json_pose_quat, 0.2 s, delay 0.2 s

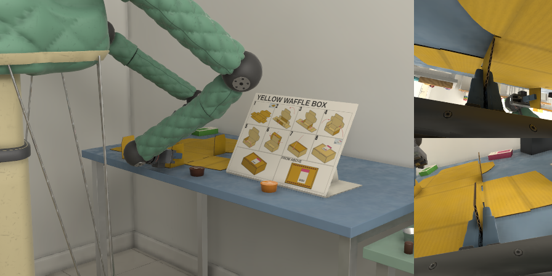R 513 204 40, 90 38 -21, 39 -92 0, 2. L 640 528 48, -71 -30 -64, 39 -92 1, 2. Base. Camera -364 -1690 509, 46 87 -19, 88 -47 -1
{"right": {"position": [0.513, 0.204, 0.040], "rotation": [0.125, -0.763, -0.153, -0.615], "gripper": 0.002}, "left": {"position": [0.640, 0.528, 0.048], "rotation": [0.087, 0.887, 0.179, -0.416], "gripper": 0.002}, "base": [0.000, 0.000, 0.000]}

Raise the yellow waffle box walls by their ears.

{"right": {"position": [0.521, 0.206, 0.044], "rotation": [0.111, -0.812, -0.164, -0.549], "gripper": 0.000}, "left": {"position": [0.634, 0.525, 0.052], "rotation": [0.072, 0.915, 0.185, -0.352], "gripper": 0.000}}
